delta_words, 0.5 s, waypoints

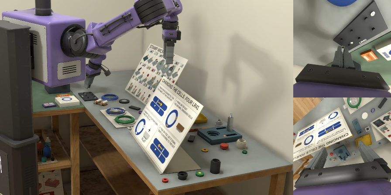R 104 405 1764, 0 100 0, -6 0 100, 94. L -297 691 2272, -31 93 21, -56 0 -83, 7. Base. Camera 742, 1 31 95, 100 -4 0

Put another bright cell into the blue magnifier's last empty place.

R near 1 tipaway 0 L right 51 up 20 near 65 cw 34 close 2 B500500500
